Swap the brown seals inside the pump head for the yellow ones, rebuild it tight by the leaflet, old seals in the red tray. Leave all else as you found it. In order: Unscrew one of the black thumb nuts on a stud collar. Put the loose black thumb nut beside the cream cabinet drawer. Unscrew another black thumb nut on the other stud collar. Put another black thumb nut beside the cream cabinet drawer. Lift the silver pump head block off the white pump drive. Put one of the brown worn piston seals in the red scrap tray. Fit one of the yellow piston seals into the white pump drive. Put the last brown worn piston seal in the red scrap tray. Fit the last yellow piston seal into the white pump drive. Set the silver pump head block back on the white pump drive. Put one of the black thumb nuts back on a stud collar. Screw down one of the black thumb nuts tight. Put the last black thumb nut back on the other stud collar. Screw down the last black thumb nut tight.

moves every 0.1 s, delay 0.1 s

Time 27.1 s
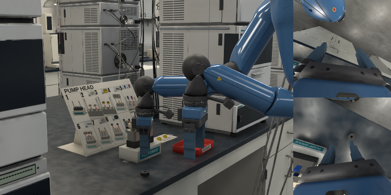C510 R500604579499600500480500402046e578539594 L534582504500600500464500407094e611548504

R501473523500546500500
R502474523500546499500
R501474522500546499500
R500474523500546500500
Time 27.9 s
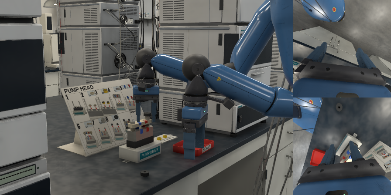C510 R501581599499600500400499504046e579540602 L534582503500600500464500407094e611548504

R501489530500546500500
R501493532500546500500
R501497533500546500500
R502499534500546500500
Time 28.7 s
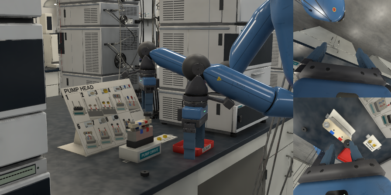C510 R502577625500600500477500597046e578539612 L534582504500600500464500407094e611548504

R500517509501513500500
R500517503500505500460
R501510500500500500460
R501503500500499500460
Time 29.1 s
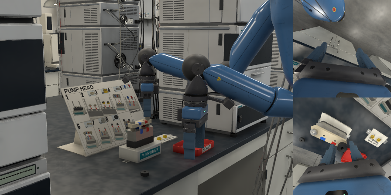C510 R502584630500600500500500600046e579540614 L534582504500600500464500407094e611548504

hold
hold
R500499499500500500468
hold
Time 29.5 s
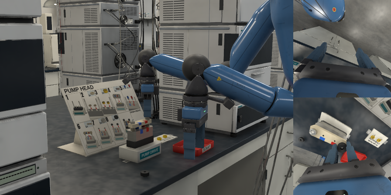C510 R502585630500600500500500600029e579540614 L534582503500600500464500407094e611548504

hold
R500499500500477500500
R500499500500454500500
R500499500500446500500
R500499500500445500500
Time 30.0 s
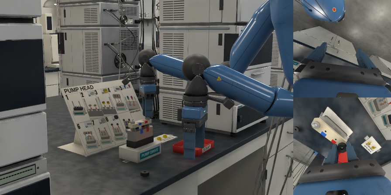C510 R502585630500600500466500594029e579540614 L534582504500600500464500407094e611548504

R500499500500445500500
R500499500501445500500
R500499500501445500500
R500499500500446500500
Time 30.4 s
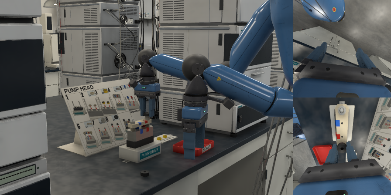C510 R502585630500600500407500538029e579540614 L534582504500600500464500407094e611548504

R500499500500445500500
R500499500500445500500
R500499500500445500500
R500499500500446500500
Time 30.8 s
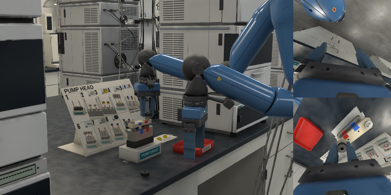C510 R502585630500600500410500457029e579540614 L534582503500600500464500407094e611548504

R500499500500445500500
R501499500500445500500
R501499500500446500500
R501499500500445500500
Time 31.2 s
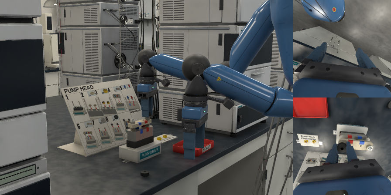C510 R502585630500600500462500408029e579540614 L534582503500600500464500407094e611548504

R501499500500445500500
R501499500500445500500
R501499500500445500500
R501499500500445500500
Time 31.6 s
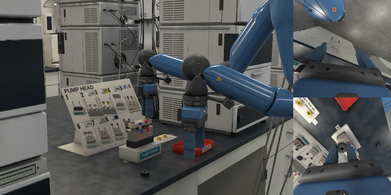C510 R502585630500600500552500415029e579540614 L534582503500600500464500407094e611548504

R501499500500446500500
R501499500500446500500
R501499500500445500500
R500499500500445500500
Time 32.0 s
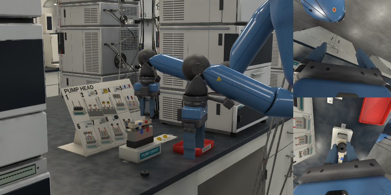C510 R502585630500600500598500481029e579540614 L534582503500600500464500407094e611548504

R500499500500445500500
R500499500500445500500
R500499500501445500500
R500499500500449500500
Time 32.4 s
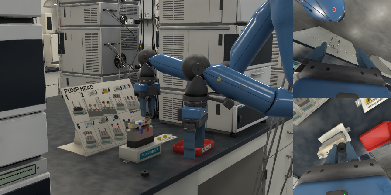C510 R502585630500600500580500560029e579540614 L534582503500600500464500407094e611548504

R500499500500468500500
hold
hold
hold
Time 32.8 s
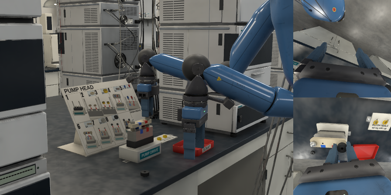C510 R502585630500600500542500591029e579540614 L534582504500600500464500407094e611548504

hold
hold
R500498500
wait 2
R500498499500500500510
R500498499500504500508
R500498499500524500500
R500498500500547500500
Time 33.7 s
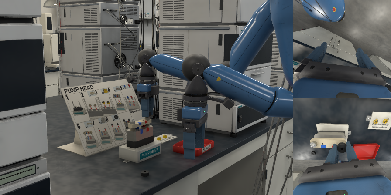C510 R502585630500600500549500587029e579540614 L534582504500600500464500407094e611548504

R500498500500557500500
R501500500500559500500
R500500500500559500500
R500501500500559500500
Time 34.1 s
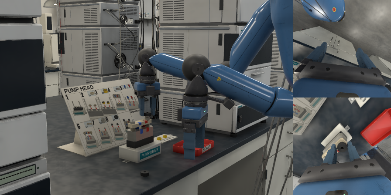C510 R502584630500600500595500532037e579540614 L534582503500600500464500407094e611548504

R500500500500558500500
R501500500500559500500
R500500500500559500500
R500500500500559500500
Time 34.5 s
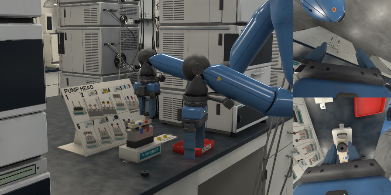C510 R502584630500600500577500436037e579540613 L534582504500600500464500407094e611548504

R500499500500558500500
R500499500499558500500
R500500500499559500500
R500500500500559500500
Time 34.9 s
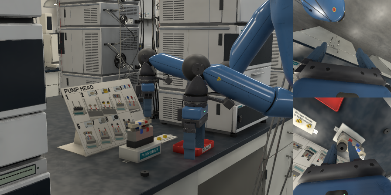C510 R502584630500600500499500400037e579540614 L534582503500600500464500407094e611548504

R500500500500559500500
R500499500500559500500
R500499500500558500500
R500500499500558500500
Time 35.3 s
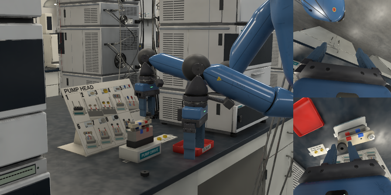C510 R502584630500600500428500430037e579540614 L534582503500600500464500407094e611548504

R500500500500559501500
R501500500500559501500
R501500500500558500500
R500500500500554500464
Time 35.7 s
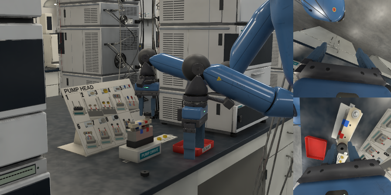C510 R502584630500600500403499523037e579540614 L534582503500600500464500407094e611548504

R500499500500534500500
R500499500500508500500
R500500500500477500500
R500500500500453500500
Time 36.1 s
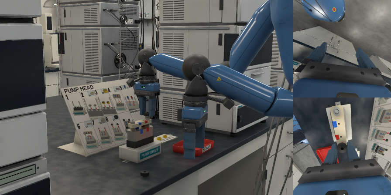C510 R502584630500600500416500554030e579540614 L534582503500600500464500407094e611548504

R500500500500443500500
R500500500500442500500
R500500500500441500500
R500500500500441500500
